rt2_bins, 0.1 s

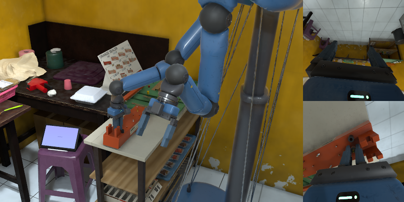R 518 92 78, 0 0 -100, 43 90 1, 16. L 227 544 354, 23 52 -82, -91 41 0, 94. Base. Camera 18 1402 932, 22 -87 -45, -97 -25 2

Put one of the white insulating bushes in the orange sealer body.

0 128 128 128 128 128 128 171 128 128 128 128 128 128 0 128 128 128
